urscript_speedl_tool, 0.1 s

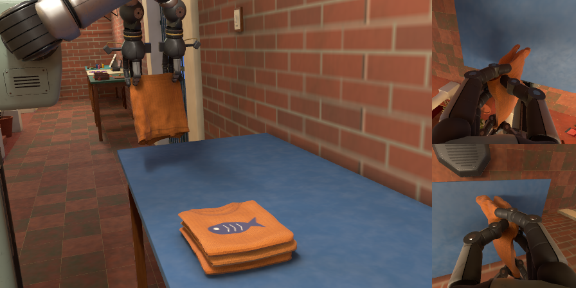R -280 125 1431, -8 97 23, -35 -24 90, 3, tips 0 0 139, 23 -6 139, 0 20 149, -23 7 145. L -152 123 1484, -9 97 23, 35 25 -90, 3, tips 0 1 139, 23 3 140, 0 -19 148, -23 -10 145. Base. Camera 445, -1 24 97, 100 4 0

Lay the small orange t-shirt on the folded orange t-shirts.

speedl(in_tool([0.000, 0.005, 0.000, 0.00, 0.00, 0.00]), a=5) # right
rq_move(255) # right
set_thumb([0.000, 0.000, 0.000]) # right
set_index([0.000, 0.000, 0.000]) # right
set_middle([0.000, 0.000, 0.000]) # right
set_ring([0.000, 0.000, 0.000]) # right
speedl(in_tool([0.000, 0.000, 0.000, 0.00, 0.00, 0.00]), a=5) # left
rq_move(255) # left
set_thumb([0.000, 0.000, 0.000]) # left
set_index([0.000, 0.000, 0.000]) # left
set_middle([0.000, 0.000, 0.000]) # left
set_ring([0.000, 0.000, 0.000]) # left
set_base([0.000, 0.000, 0.00])
